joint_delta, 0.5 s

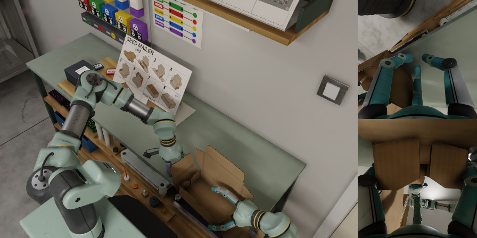R joints 58 48 -78 99 -65 49 34, 465 -61 60, -1 90 -44, -87 20 45, 136, tips 0 -73 148, 76 48 141, -56 32 149. L joints 101 39 -124 107 -98 60 131, 469 170 34, -1 -22 -98, 5 97 -22, 22, tips 0 20 147, 16 -11 147, -16 -9 147. Torso joints 330. Base. Camera -66 -347 1106, 51 47 -72, 68 -73 0

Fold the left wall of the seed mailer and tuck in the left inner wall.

R500500500499500501500477t501511501i491493505m509494500 L409648629450741469202512t500505500i505499500m494496500 B500500500
